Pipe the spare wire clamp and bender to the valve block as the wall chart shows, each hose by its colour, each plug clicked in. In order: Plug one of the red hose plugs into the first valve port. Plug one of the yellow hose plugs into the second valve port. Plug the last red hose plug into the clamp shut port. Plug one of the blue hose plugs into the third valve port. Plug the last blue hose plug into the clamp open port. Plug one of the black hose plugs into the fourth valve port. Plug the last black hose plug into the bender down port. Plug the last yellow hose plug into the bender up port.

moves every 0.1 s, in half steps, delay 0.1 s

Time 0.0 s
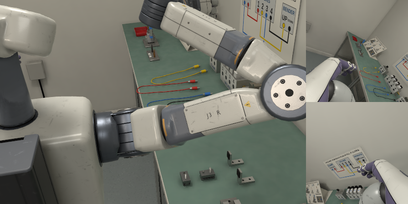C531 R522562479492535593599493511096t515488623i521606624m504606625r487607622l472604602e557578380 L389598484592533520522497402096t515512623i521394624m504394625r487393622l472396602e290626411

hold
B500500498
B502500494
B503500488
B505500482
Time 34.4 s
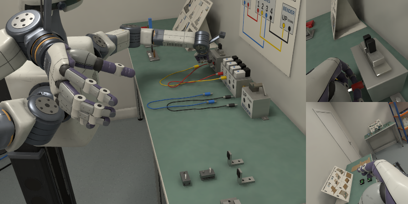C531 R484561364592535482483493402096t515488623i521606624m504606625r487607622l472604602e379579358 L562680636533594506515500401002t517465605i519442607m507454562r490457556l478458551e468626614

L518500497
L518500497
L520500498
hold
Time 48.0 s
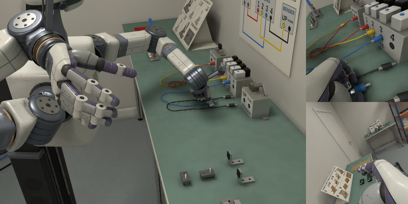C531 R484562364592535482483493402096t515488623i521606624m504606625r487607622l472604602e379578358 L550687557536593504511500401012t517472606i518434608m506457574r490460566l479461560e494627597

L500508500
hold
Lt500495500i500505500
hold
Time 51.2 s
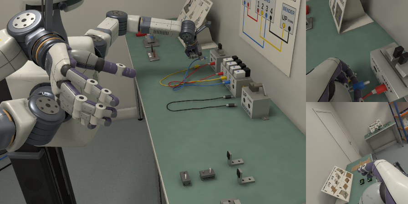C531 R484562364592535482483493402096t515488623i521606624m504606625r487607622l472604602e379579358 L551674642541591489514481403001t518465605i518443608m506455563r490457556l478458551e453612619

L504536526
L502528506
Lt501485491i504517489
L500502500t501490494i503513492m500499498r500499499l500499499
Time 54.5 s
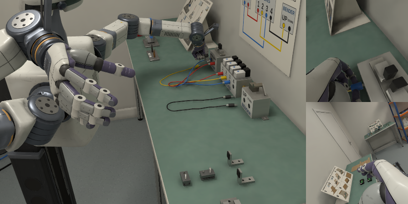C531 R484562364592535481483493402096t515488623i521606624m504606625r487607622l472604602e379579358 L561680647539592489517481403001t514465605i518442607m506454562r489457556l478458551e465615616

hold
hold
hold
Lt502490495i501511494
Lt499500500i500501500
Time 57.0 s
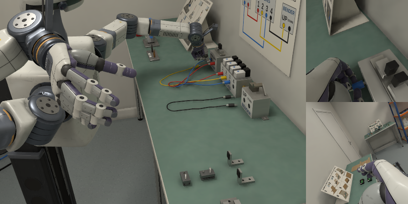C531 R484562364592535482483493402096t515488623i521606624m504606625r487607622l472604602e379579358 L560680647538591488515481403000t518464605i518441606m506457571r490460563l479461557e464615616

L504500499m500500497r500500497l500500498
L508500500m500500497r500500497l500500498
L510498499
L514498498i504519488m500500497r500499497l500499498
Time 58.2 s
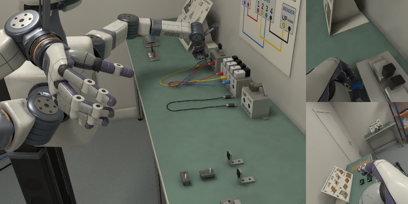C531 R483561364592534482483493402096t515488623i521606624m504606625r487607622l472604602e380579358 L561679647538592488516481403001t514464605i518441607m506455563r490458556l478458551e466615615

L522500497
L511500497
L499500498
L495500497
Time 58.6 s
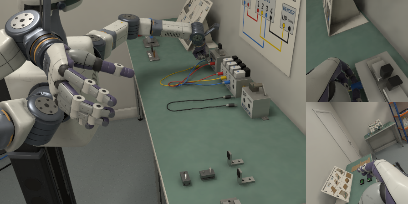C531 R484561364592535482483493402096t515488623i521606624m504606625r487607622l472604602e379579358 L561680647539591488515481403001t516464605i518441607m506455563r490458556l478458551e466615616

hold
L499500498
hold
hold
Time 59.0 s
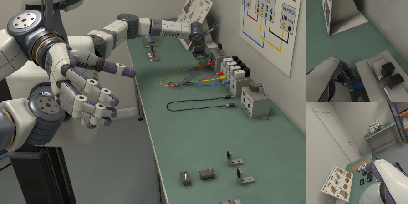C531 R484562364592535481483493402096t515488623i521606624m504606625r487607622l472604602e379579358 L561680647539591488515481403001t517464605i519441607m506455563r490458556l478458551e465615616

Lt502485491i503515491
Lt501495498i501506498
Lt500501500i500499500
Lt500503501i500497500
Lt500503500
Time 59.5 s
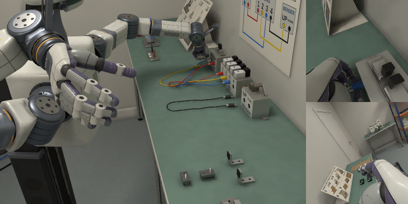C531 R484562364592535482483493402096t515488623i521606624m504606625r487607622l472604602e379579358 L561680647539591488515481403004t517466606i518439608m506455563r490458556l478458551e465615616

hold
L498498501t500501499
L494488500
L490478495t500503500i499496500m500501502r500501501l500501501
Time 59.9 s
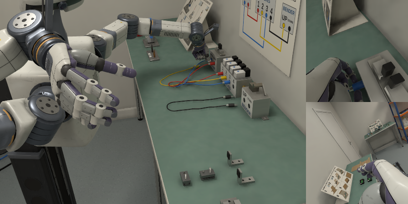C531 R484562364592535482483493402096t515488623i521606624m504606625r487607622l472604602e379579358 L561679647538591488515481403007t517468605i518438608m506455563r490458556l478458551e464615616

L488466474m500501505r500503503
L489462449502502499500t500503501m500502507r500502506l501502505
L495472422506504498500t500502501m500501507l501501504
L501490401506504500500m500500506
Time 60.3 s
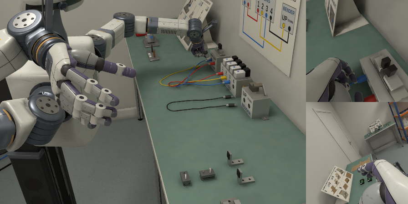C531 R484562364592535482483493402096t515488623i521606624m504606625r487607622l472604602e379579358 L559672637539591489513483402011t517472606i517434608m506457570r490460561l478460555e460613617

L507500391506504500500r500500502l501501503
L509502391506506498500r500500502
L507502391506506498500m500500501r500500502l501501503
L506502389506504498500m500500501r500500502
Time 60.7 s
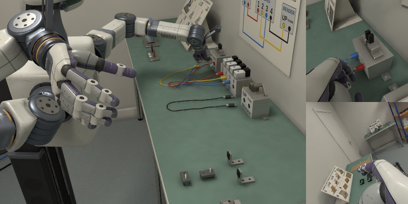C531 R484562364592535482483493402096t515488623i521606624m504606625r487607622l472604602e379578358 L560672615540591492510487401012t517472606i517434608m506457573r490460564l479462558e464615616

L506502389506504498500r500500502e544502487
L509502391506504498500l500499501e549504481
L509498391506506498500
L506502389506506500500
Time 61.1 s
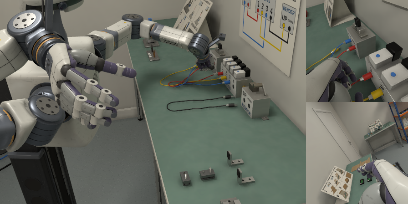C531 R484562364592535481483493402096t515488623i521606624m504606625r487607622l472604602e379579358 L561672596541591495507491401012t517472606i517434608m506457574r490460566l479461559e471615614

L506504389508506498500
L507506391508504498500
L505514400506504498500
L505520413506506498500e555514460
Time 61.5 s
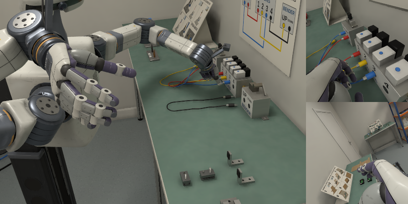C531 R484562364592535481483493402096t515488623i521606624m504606625r487607622l472604602e379579358 L562673571542591499503497400012t517472606i517434608m506457574r490460566l479461559e486620605

L504520438506504498500e544508466
L504514463504502499500
L501508483
hold
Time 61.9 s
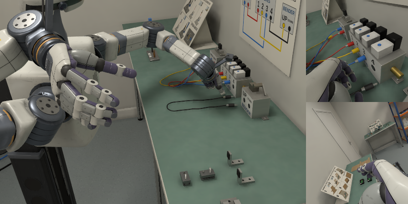C531 R484562364592535482483493402096t515488623i521606624m504606625r487607622l472604602e379579358 L563677562543590500501500400012t517472606i517434608m506457574r490460566l479461559e492621600

hold
hold
L506508505501500502500
L513518509502500506500
L525530513500500508500
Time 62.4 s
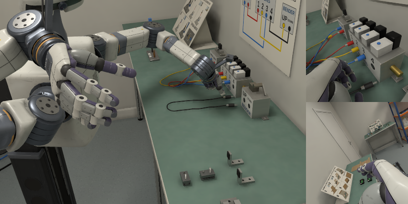C531 R484562364592535482483493402096t515488623i521606624m504606625r487607622l472604602e379579358 L563678562542591501501500400012t517472606i517434608m506457574r490460566l479461559e493622599

L530538516499498511500
L526538515498498509500
L515532508
L505526503501500502500
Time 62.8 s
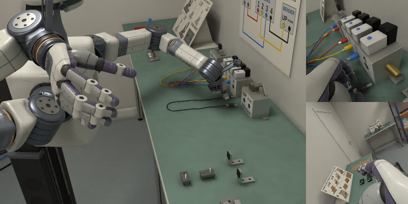C531 R484562364592535482483493402096t515488623i521606624m504606625r487607622l472604602e379579358 L568685565536593501502500400012t517472606i517434608m506457574r490460566l479461559e495625597

L501520502
L500512500
hold
hold
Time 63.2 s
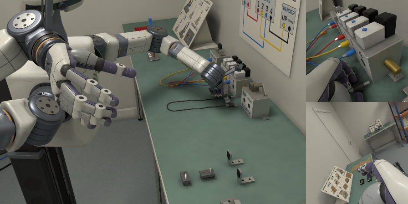C531 R484562364592535482483493402096t515488623i521606624m504606625r487607622l472604602e379579358 L569688565536593501502500400012t517472606i517434608m506457574r490460566l479461559e496626596

Lt500496500i500505500
hold
hold
Lt500497500i500505500
Li501505500
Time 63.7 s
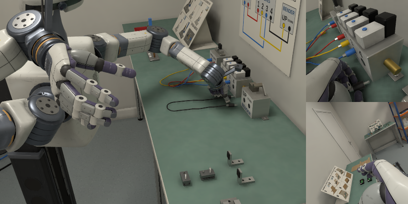C531 R484562364592535482483493402096t515488623i521606624m504606625r487607622l472604602e379579358 L569688565536593501502500400007t517469606i518438608m506457574r490460566l479461559e496626596

Li501505500
Lt500499499i500503498
Lt501490495i502510494m500500498r500499498l500500498
L498498501t502482490i503516489m500500497r500500497
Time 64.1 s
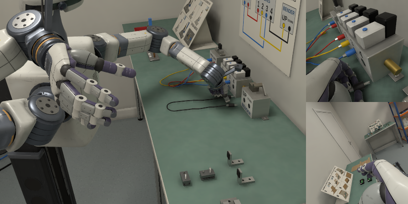C531 R484562364592535482483493402096t515488623i521606624m504606625r487607622l472604602e379579358 L569688565536593501502500400004t518468606i518441608m506457574r490460566l479461559e496626596

L496486501t502482490m500500497l501500497
L490468501t502487494i502512493m500500497r500500497
L477448501501498498500t501492497i500508496m500500497r500500497l501499498
L473450508505492496500t501494497i500507497m500500497l500500498
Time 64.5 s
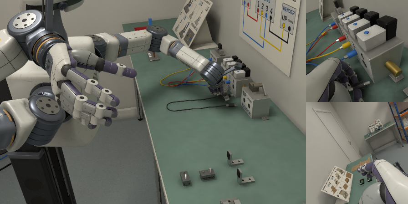C531 R484562364592535482483493402096t515488623i521606624m504606625r487607622l472604602e379579358 L567684565536593501502500400001t518466605i519442607m507457570r490460562l479461556e494624598

L481472520511484495500m500500497r500500497l500500498e497488505
L491496526511482495500t501491495i502510495m500500497l500500498e502494499
L496506520509486495500t501493496i502508496m500500497r500499497l500499498
L498504513505492496500m500500497l500499498
